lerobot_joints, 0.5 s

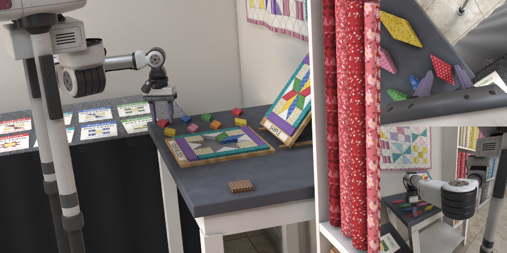R joints -102 86 91 126 94 92 104, 545 242 21, 0 0 -100, -79 62 0, 53. Torso joints 583. Base. Camera -121 -1822 619, 33 90 -28, 92 -37 -9
{"j1.pos": -101.7, "j2.pos": 85.6, "j3.pos": 90.9, "j4.pos": 126.1, "j5.pos": 94.1, "j6.pos": 91.8, "j7.pos": 103.6, "grip.pos": 48, "t1.pos": 582.6, "forward.pos": 0.0, "left.pos": 0.0, "turn_left.pos": 0.0}

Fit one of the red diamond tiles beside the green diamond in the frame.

{"j1.pos": -101.5, "j2.pos": 86.3, "j3.pos": 89.6, "j4.pos": 126.4, "j5.pos": 92.8, "j6.pos": 92.4, "j7.pos": 103.4, "grip.pos": 31, "t1.pos": 582.7, "forward.pos": 0.0, "left.pos": 0.1, "turn_left.pos": 0.0}
